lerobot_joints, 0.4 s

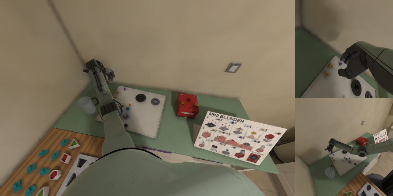R joints 0 57 57 -22 -84 34, 877 -68 228, 0 -1 -100, 79 -62 0, 31, tips 20 31 149, 31 81 150, 8 81 150, -13 49 79. Torso joints 676. Base. Head -29 49. Camera 98 -37 803, 57 -31 -76, -48 -88 0
{"j1.pos": 0.5, "j2.pos": 56.9, "j3.pos": 57.4, "j4.pos": -22.0, "j5.pos": -83.8, "j6.pos": 33.9, "grip.pos": 27, "thumb_x.pos": 19.8, "thumb_y.pos": 31.1, "thumb_z.pos": 148.9, "index_x.pos": 31.3, "index_y.pos": 81.2, "index_z.pos": 150.1, "middle_x.pos": 8.4, "middle_y.pos": 80.8, "middle_z.pos": 149.8, "ring_x.pos": -13.5, "ring_y.pos": 48.6, "ring_z.pos": 79.3, "t1.pos": 676.0, "forward.pos": 0.0, "left.pos": 0.0, "turn_left.pos": 0.0, "pan.pos": -28.6, "tilt.pos": 49.3}

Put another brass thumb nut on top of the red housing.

{"j1.pos": 0.5, "j2.pos": 57.3, "j3.pos": 57.5, "j4.pos": -22.0, "j5.pos": -84.3, "j6.pos": 33.7, "grip.pos": 27, "thumb_x.pos": 19.9, "thumb_y.pos": 31.2, "thumb_z.pos": 149.0, "index_x.pos": 31.2, "index_y.pos": 81.2, "index_z.pos": 150.0, "middle_x.pos": 8.4, "middle_y.pos": 81.2, "middle_z.pos": 149.7, "ring_x.pos": -13.5, "ring_y.pos": 48.1, "ring_z.pos": 79.2, "t1.pos": 632.0, "forward.pos": 0.0, "left.pos": 0.0, "turn_left.pos": 0.0, "pan.pos": -28.6, "tilt.pos": 49.3}
